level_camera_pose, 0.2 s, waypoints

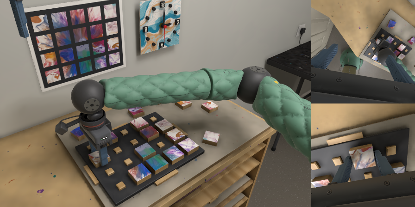R -166 563 552, 1 100 0, -61 1 80, 52. L -314 180 487, 0 100 0, 58 0 81, 110. Camera 611, 0 56 83, 100 -1 0
R459641388501600500439501580052 L421545372500600500558500581110

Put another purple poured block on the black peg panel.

R459634390500600500435499576064
